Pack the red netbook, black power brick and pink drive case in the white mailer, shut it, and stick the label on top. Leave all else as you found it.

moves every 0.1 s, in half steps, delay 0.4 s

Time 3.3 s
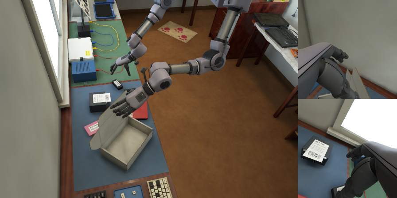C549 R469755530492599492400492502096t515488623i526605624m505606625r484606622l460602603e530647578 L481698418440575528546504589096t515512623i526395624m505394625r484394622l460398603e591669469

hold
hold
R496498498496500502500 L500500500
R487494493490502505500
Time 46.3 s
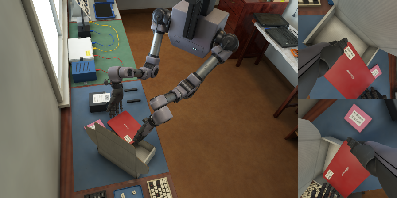C549 R476751441550535420455588511028t555604574i530642598m505651604r480643599l456621587e519743528 L495752422426543552488415552027t555396574i530357597m505350606r480358601l456379587e568730479

R518510422505486510500m505491509r496489510 L482508466495486494500m508509508r493510509
R516510424503486508500m506491509r496489510 L486510463498486496500m508510509r493510509
R516512430500486504500m506491509r496489510 L488512463500486500500m508511509r493511510
R514524446498488500500m506491508r496489510 L489524473500488502500m508511509r493511509
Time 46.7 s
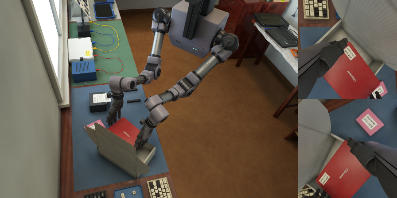C549 R479755426552553432441579516028t555604574i530642598m505652604r480643599l456621587e520731514 L494755413426555539473423558027t555396574i530357597m505351605r480359600l456379587e566726477

R513538468498494496500m506491509r496489511 L487538487m508511509r493511510
R510550485m506491509r496489510 L486550502m508510509r493511509
R511552491m506491509r496488510 L487552506m508510509r493511509
R511552491m506490509r496488511 L489552505m508510509r493511509
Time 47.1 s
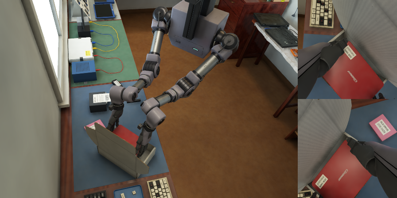C549 R480759413554560441433573513029t555604574i530642598m505652604r480644599l456621587e516721506 L493759404425560529463427557028t555396574i530357597m505350605r480357600l456379587e565722473

R513550491m506491509r496489510 L487548506m508510509r493511509
R511544491m506491508r495489510 L487544507m508510509r493511509
R511540491m506491509r495489510 L487538507m508510509r493511509
R511530491m506490509r495489510 L487530506m508510509r493511509
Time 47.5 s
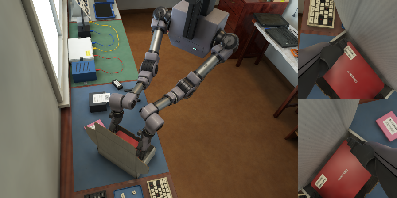C549 R480770411555561442433573513029t555604574i530642598m505652604r480643599l456621587e514720506 L493770402425561527462427557027t555396574i530357597m505350605r480358600l456379587e567723472

R511522491m506491509r495489510 L487522506m508510509r493511509
R511512489m506491509r495489510 L487512506m508510509r493511509
Rm506491508r495489510 Lm508510509r493511509
Rm506491508r495489510 Lm508510509r493511509
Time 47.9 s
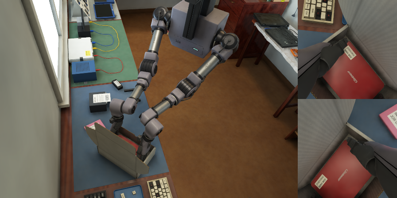C549 R480780411555561442433573513029t555604574i530642598m505652604r480644599l456621587e513719506 L494780402425561527462427557027t555396574i530357597m505350605r480358600l456379587e567722470

Rm506491508r495489510 Lm508510508r493510509
Ri500502497m500495505r501493507 Lm500504505r501506506l500501500
R510498495m500503497r500502498l500500499 L489498505m500495495r500496496
R506498497m500503496 L494498503
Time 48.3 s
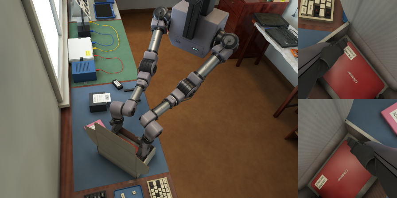C549 R480782411554561442432573513028t555604574i530642598m505651604r480643599l456621587e512718505 L494783402425561527462428557027t555396574i530357597m505351606r480359601l456379587e567722470

R498500500i500502498r500501498l500499500 L502500498m500497496l499497496
R490502505m500501499l500499500 L509500493502500504500r500499500
R492500505m500500501l499503496 L510500495m500500501r500500501l499497496
R496500502i500503497r500500501 Lm500501501r500501501
Rm500498502 Lr500501501
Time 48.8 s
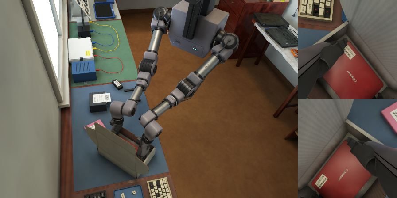C549 R480782411555560441433574512029t555604574i530642599m505654601r480646596l456619589e512718506 L493782402425560528463427557029t555396574i530357597m505346601r480354596l457381590e567722470

Rm500499500 L500498498m500501501
Rm500499500
hold
R500486500r500500499 L500488500
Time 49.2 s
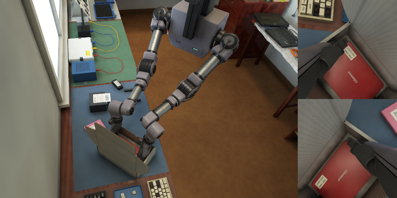C549 R479782412556558441434575512031t555604574i530644596m505654601r480646596l456619589e511719506 L494782401424558528464426556029t555396574i530357597m505346602r480355598l456380589e568723470

R498464500 L500466500
R500438500r500499500 L500442500
R500416500r500500501 L498422500
R497404506500498502500 L504408498498500500500
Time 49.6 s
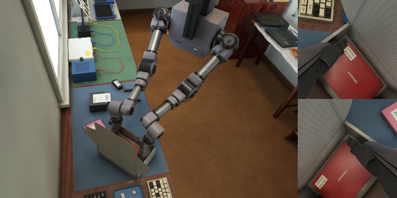C549 R479782411556558441434575512030t555604574i530644596m505653602r480645598l456620588e511719506 L494782401424558528464426556029t555396574i530357597m505347602r480355597l456380589e568723470

R492402517502494504500 L509402493496498498500
R481430544507486507500r500500499 L534424480489492495500
R466466574510476515500r500500499 L562456461481486492500
R458494595512472519500r500500499 L583486453475484491500
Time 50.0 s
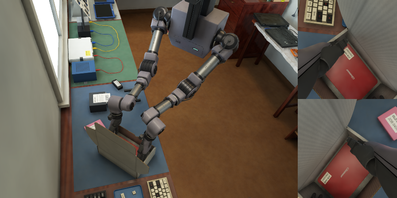C549 R479767412555558441434574512030t555604574i530644596m505653602r480645597l456620588e514721507 L494768401424558528463426556029t555396574i530357597m505347602r480355597l456380589e567724472

R463502601512472521500r500499500 L587496450471482489500
R465502600510472521500r500499500 L585498448471480489500
R469500602508472521500r500503496 L585498446471480489500
R475500605509474523500 L574498456475484491500
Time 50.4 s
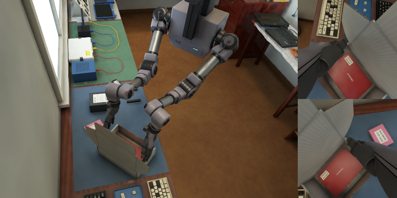C549 R473755424556566451427568507030t555604574i530644596m505653602r480643600l456620588e513726511 L504754394425564515456434561029t555396574i530357597m505347602r480355597l456380589e570728473

R479500605509474525500 L555498466481488494500
R484502606509474525500 L534500478490492497500
R486502608511476525500 L513500491496496498500
R492502608511476527500
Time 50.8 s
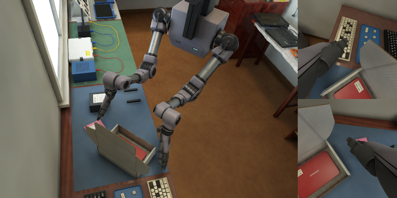C549 R466755447553578467416555496030t555604574i530644596m505653602r480640603l456620588e513737521 L523754382430570490442452566029t555396574i530357597m505347602r480355597l456380588e578735474

R495504605511476527500
R498506607513478527500 L500500500
R500506607515478527500
R501506600517478526500
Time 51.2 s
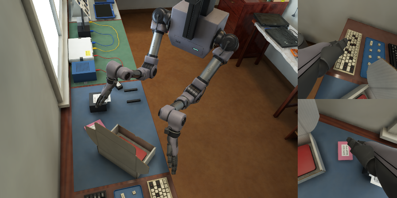C549 R463755470541589481409538483030t555604574i530644596m505653602r480642602l456620588e517746533 L529754378432571482438458566029t555396574i530357597m505347602r480355597l456380588e580736474

R503506596519478526500
R504508592521480526500
R506508590521482524500
R506508588523480524500l500499500
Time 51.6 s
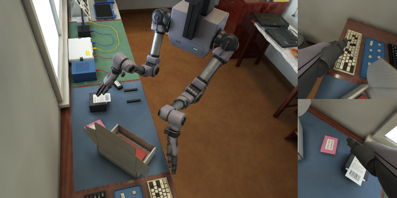C549 R462757494523597495407521470030t555604574i530644596m505653602r480642602l456620588e523754548 L529754378432571482438458566029t555396574i530357597m505347602r480355597l456380588e580736474

R507506584523480524500
R509504583525482523500 Ll500501500
R511504583525482523500l499504495
R513502579524482521500 Ll499498497
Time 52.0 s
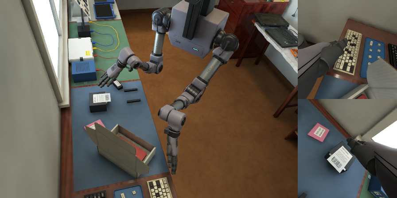C549 R462758515504599512409509458030t555604574i530644596m505653602r480642602l456620588e531758562 L529754378432571482438458566029t555396574i530357597m505347602r480355597l456380588e580736474

R512500577524482521500
R511500567522484518500
R510500551518488514500
R505498530511492509500
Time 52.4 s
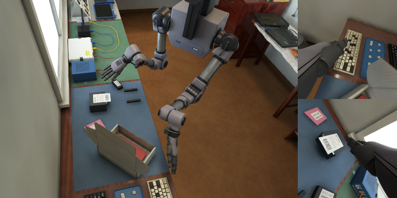C549 R464759534483594529416501447030t555604574i530644596m505653602r480642602l457618590e542759577 L529754378432571482438458566029t555396574i530357597m505347602r480355597l457382591e580736474

hold
hold
hold
R500502502
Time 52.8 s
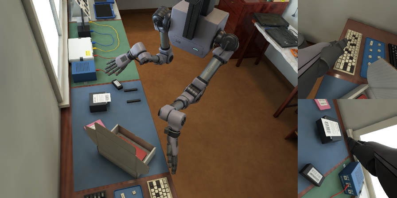C549 R466758547468586540422500438030t555604574i530644596m505653602r480642602l456620588e551756589 L529754378432571482438458566029t555396574i530357597m505347602r480355597l456381589e580736474

Rt501500500i500501499
R500500500t513491505i499495505m500498503r500500499l500499500
Rt523465522i498483516m500486512r503474516l502492506
Rt512434540i496470524m500469520r507424512l510456516 L500500500
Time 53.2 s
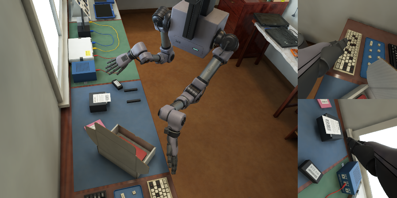C549 R465758548468586540422500437030t555604574i530644596m505653602r480642601l456620588e551756589 L529754378432571482438458566029t555396574i530357597m505347602r480355597l456380589e580736474

Rt476412545i496469521m500463519r508403476l516425494
Rt445416531m500468512r505428447l514431466
Rt448448513i499488506m500481504l507462458
Rt470471499l501491473
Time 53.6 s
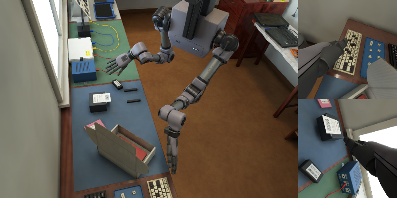C549 R466758548468586540422500437039t573586586i529635606m505645610r482628613l457615593e551756589 L529754378432571482438458566029t555396574i530357597m505347602r480355597l456380589e580736474

Rt487488497l500499491
Rt493493498l500499496
R500504500t494503500i500497501m500497500
R500520500t497508501i499494501m500494500
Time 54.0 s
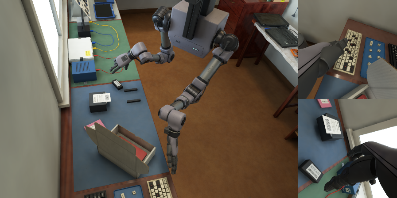C549 R466758548468586540422500437096t525497626i526608623m505607625r489540569l473538566e551756589 L529754378432571482438458566029t555396574i530357597m505347602r480355597l456380588e580736474

R500542500t499512501i499491501m500491500
R498564500t500512500i499491500m500490500
R494580501t500508500i499490500m500489500
R492584501t500504499i500495500m500494500
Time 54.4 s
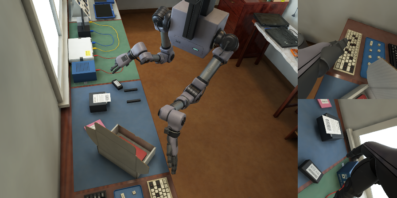C549 R465759548468586540422500437096t515489623i526605625m505605625r489540566l473537560e552756590 L529754378432571482438458566029t555396574i530357597m505347602r480355597l456380588e580736474

R490576499t500502498i499495500m500495500
R490562497t500500499
R490544499t500503500m500497500
R494524501t500514500i499493500m500492500r500500497l500501498
